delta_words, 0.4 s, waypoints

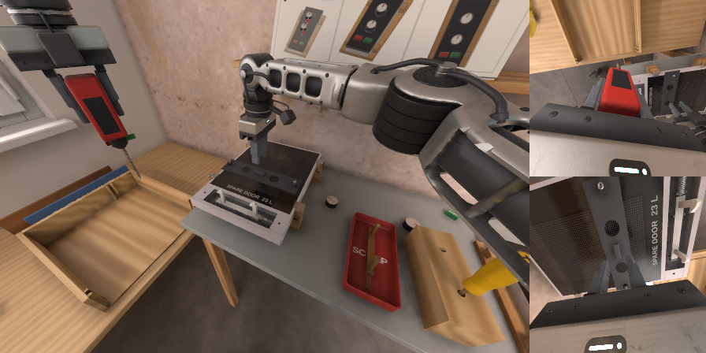R -15 277 420, -1 100 0, -45 0 -89, 30. L -302 118 326, 0 100 0, 76 0 65, 42. Base. Head 0 40. Camera 428, 0 64 76, 100 0 0

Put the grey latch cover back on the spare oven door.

R down 54 away 1 cw 1 L up 1 close 10 B500500500
